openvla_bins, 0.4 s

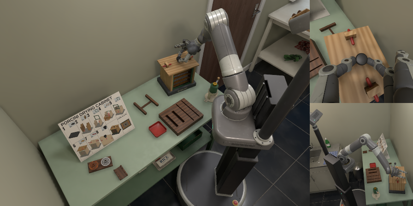R 189 -337 1684, -60 45 66, -2 -83 55, 26, tips 0 -26 175, 30 106 172, 0 24 177, -30 96 176. Base. Camera 1357, -1 -64 -77

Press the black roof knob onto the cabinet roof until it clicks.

129 128 127 128 128 128 19 128 128 128 128 128 128 128 128 128 128 128 128 128 128 128
